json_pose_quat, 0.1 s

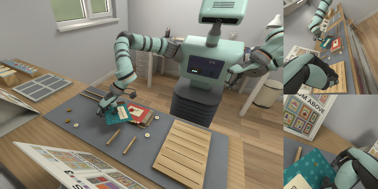R 656 -304 905, 0 0 -100, 82 -58 0, 17, tips 14 19 91, 14 59 92, 5 38 53. L 384 126 1053, 0 0 -100, -54 84 0, 0, tips 12 -34 104, 18 -42 105, 4 -41 105. Base. Camera 979 37 1345, -72 -38 -58, -48 88 2
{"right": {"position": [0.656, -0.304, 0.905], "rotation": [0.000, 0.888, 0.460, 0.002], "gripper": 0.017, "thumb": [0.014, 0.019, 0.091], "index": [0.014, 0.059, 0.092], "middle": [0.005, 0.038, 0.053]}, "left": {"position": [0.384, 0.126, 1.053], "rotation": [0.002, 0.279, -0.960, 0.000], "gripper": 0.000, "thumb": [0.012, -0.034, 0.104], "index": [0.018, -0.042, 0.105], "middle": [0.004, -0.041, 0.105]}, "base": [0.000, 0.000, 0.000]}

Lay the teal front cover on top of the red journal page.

{"right": {"position": [0.645, -0.299, 0.906], "rotation": [-0.003, 0.917, 0.399, -0.002], "gripper": 0.002, "thumb": [0.014, 0.030, 0.087], "index": [0.015, 0.049, 0.088]}, "left": {"position": [0.383, 0.126, 1.053], "thumb": [0.013, -0.038, 0.103], "index": [0.018, -0.039, 0.104], "middle": [0.004, -0.040, 0.104]}}
